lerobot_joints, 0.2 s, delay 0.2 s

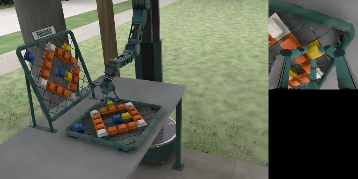R joints 16 28 65 -11 -54 -162, 577 -159 51, 0 0 -100, -86 50 0, 36, tips 0 -26 152, 22 13 151, -24 14 151. Torso joints 737. Base. Camera 1907 314 803, -88 -20 -43, -19 98 -7
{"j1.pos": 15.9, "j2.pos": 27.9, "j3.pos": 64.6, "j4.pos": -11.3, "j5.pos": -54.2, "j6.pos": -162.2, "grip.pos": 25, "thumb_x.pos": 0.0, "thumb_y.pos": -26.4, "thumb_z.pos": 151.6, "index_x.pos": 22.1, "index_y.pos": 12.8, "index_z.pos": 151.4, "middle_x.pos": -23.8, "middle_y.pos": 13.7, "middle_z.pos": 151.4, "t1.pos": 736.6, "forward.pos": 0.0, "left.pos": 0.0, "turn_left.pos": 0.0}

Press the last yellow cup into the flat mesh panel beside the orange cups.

{"j1.pos": 15.9, "j2.pos": 30.3, "j3.pos": 53.6, "j4.pos": -12.8, "j5.pos": -45.9, "j6.pos": -160.0, "grip.pos": 14, "thumb_x.pos": 0.0, "thumb_y.pos": -6.7, "thumb_z.pos": 142.8, "index_x.pos": -1.9, "index_y.pos": -1.2, "index_z.pos": 137.3, "middle_x.pos": 0.3, "middle_y.pos": -3.3, "middle_z.pos": 137.4, "t1.pos": 736.2, "forward.pos": -0.2, "left.pos": 0.0, "turn_left.pos": 0.0}
